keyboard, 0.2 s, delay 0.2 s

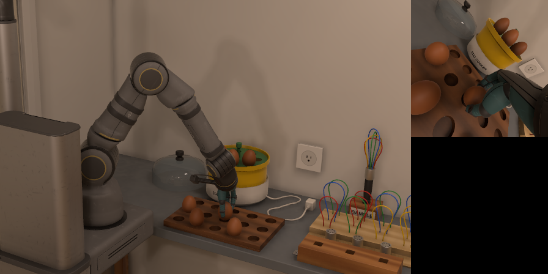R 82 812 1675, 0 100 0, 34 0 94, 36, tips 13 14 104, 17 63 106, 3 62 105. Base. Camera 1701, 1 33 94, 100 -3 0

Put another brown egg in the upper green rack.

> a1 r43 w18 x15
